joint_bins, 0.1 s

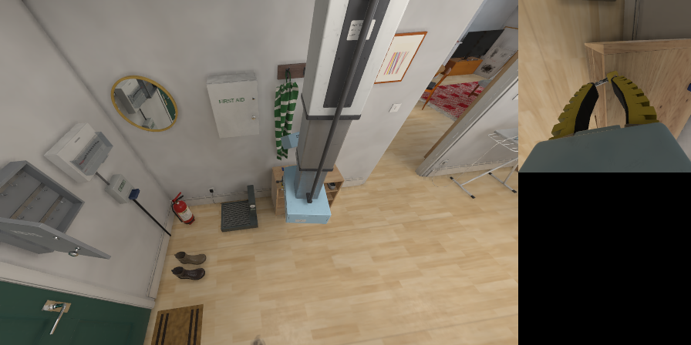R joints -20 2 30 27 -121 30 -78, 604 35 649, 24 9 -97, 89 37 26, 27. Torso joints 152. Base. Camera -543 182 2142, 67 6 -74, 5 -100 -4

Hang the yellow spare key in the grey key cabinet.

140 125 127 132 122 123 129 72 128 128 128 128
